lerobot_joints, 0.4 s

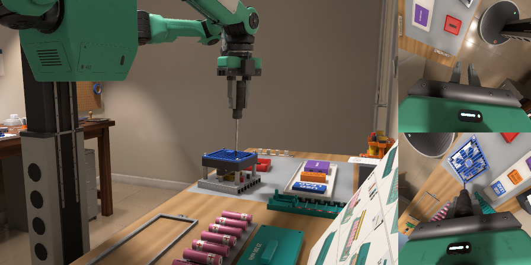R joints 102 13 -114 91 -77 70 106, 575 5 246, -2 0 -100, 55 84 -1, 29. L joints 96 72 -70 127 107 -108 -16, 414 341 442, 0 -1 -100, -96 -27 0, 18. Torso joints 789. Base. Camera 877 -852 309, -43 89 -15, 90 44 -1
{"right_j1.pos": 101.9, "right_j2.pos": 13.4, "right_j3.pos": -113.5, "right_j4.pos": 91.3, "right_j5.pos": -77.0, "right_j6.pos": 69.7, "right_j7.pos": 106.1, "right_grip.pos": 26, "left_j1.pos": 95.5, "left_j2.pos": 72.4, "left_j3.pos": -70.4, "left_j4.pos": 127.2, "left_j5.pos": 107.1, "left_j6.pos": -108.1, "left_j7.pos": -16.4, "left_grip.pos": 16, "t1.pos": 789.2, "forward.pos": 0.0, "left.pos": 0.0, "turn_left.pos": 0.0}

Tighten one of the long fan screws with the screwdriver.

{"right_j1.pos": 99.5, "right_j2.pos": 14.2, "right_j3.pos": -110.3, "right_j4.pos": 91.6, "right_j5.pos": -80.5, "right_j6.pos": 72.2, "right_j7.pos": 53.0, "right_grip.pos": 0, "left_j1.pos": 95.5, "left_j2.pos": 72.5, "left_j3.pos": -70.5, "left_j4.pos": 127.2, "left_j5.pos": 107.1, "left_j6.pos": -108.0, "left_j7.pos": -16.4, "left_grip.pos": 16, "t1.pos": 789.6, "forward.pos": 0.1, "left.pos": 0.0, "turn_left.pos": 0.0}
